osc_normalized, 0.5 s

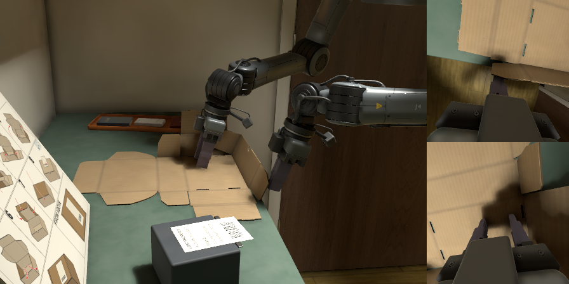R 503 -52 818, 27 0 -96, 0 -100 0, 50. L 360 158 834, 30 -4 -95, 1 -100 5, 0. Base. Camera 624 1017 1242, -13 -93 -33, -99 13 2

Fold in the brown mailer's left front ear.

[0.000, 0.000, 0.000, 0.000, 0.000, 0.000, -0.07, 0.362, 0.005, -0.017, -0.009, 0.110, -0.010, 1.00, 0.000, 0.000, 0.000]
